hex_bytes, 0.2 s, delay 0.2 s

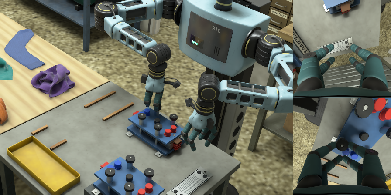R 115 1014 1377, 0 100 0, -23 0 -97, 22, tips 19 -19 131, 19 20 131, -19 6 126, -19 -6 127. L 258 980 1139, 0 100 0, 87 0 50, 37, tips 19 27 131, 19 -27 131, -19 -27 131, -19 27 131. Base. Camera 1125, 5 58 81, 100 -9 0

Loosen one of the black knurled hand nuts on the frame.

7FF81D808801803683EBF8017C381C8008568218008008008008047F7800800800800800800A8E800800800800800800800800800800800800800800800
